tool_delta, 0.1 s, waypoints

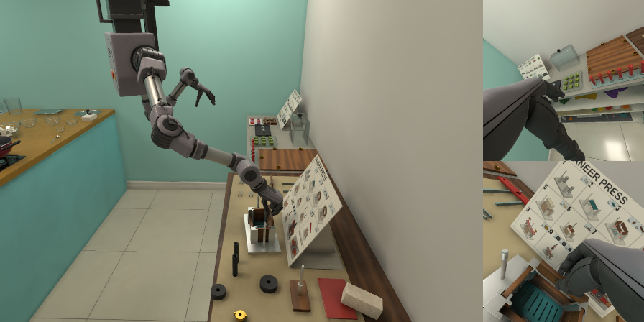R 118 678 993, -4 100 2, 99 4 16, 3, tips 14 37 125, 21 56 125, 5 54 125, -12 43 56, -28 40 51. L -233 452 1875, 0 100 0, -89 0 -46, 96, tips 15 12 123, 26 -105 124, 5 -106 125, -16 -106 122, -40 -102 103. Base. Camera 788, 0 41 91, 100 0 0

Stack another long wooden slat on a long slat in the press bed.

R499501510500500499497t502524490i499490496m500485491r500499500l500500500 L500500500t500500500 B500500500
